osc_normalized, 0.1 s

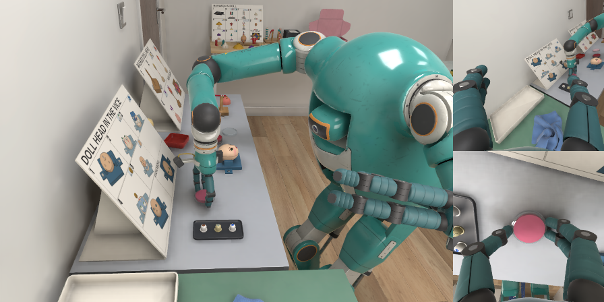R 467 -54 772, 1 -1 -100, -2 -100 1, 52, tips 0 -34 145, 12 35 147, -12 34 146. L 413 411 1118, 62 -79 -7, -73 -54 -41, 126, tips 0 75 145, 12 -74 147, -12 -74 147. Base. Camera 676 667 1346, -30 -81 -50, -94 33 3

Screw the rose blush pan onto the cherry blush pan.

[0.008, -0.064, 0.046, -0.001, -0.001, 0.181, 0.41, 0.000, 0.000, 0.000, 0.000, 0.000, 0.000, 0.000, 0.000, 0.000, 0.000, 0.000, 0.000, 0.000, 0.000, 0.000, -1.00, 0.000, 0.000, 0.000, 0.000, 0.000, 0.000, 0.000, 0.000, 0.000, 0.000, 0.000, 0.000]
